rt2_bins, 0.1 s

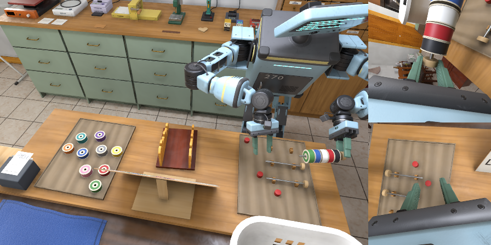R 590 -128 181, 47 17 -86, 34 -94 0, 44. L 581 168 205, 92 -3 -39, -40 -9 -91, 30. Base. Camera 1210 -332 955, -67 -12 -73, -17 98 0

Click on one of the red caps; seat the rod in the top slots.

0 128 128 128 128 128 128 152 128 128 128 128 128 128 254 128 133 128
